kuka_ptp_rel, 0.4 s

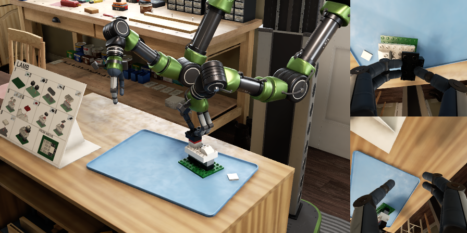R joints 41 20 112 38 -108 135, 481 -483 176, 0 0 -100, -92 -40 0, 58, tips 0 -38 145, 12 37 146, -12 37 146. L joints -32 32 81 43 -103 111, 527 -147 122, -2 -3 -100, -42 -91 4, 21, tips 0 18 128, 12 -20 131, -12 -20 131. Torso joints 619. Base. Camera 1760 396 827, -81 -40 -43, -45 90 -1

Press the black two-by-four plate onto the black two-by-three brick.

R: PTP_REL {A1 -0.02, A2 0.05, A3 -0.11, A4 -0.03, A5 0.03, A6 -0.01}
R: GRIP(58.1)
L: PTP_REL {A1 0.07, A2 -1.07, A3 -0.60, A4 -0.21, A5 1.16, A6 -1.19}
L: GRIP(6.5)
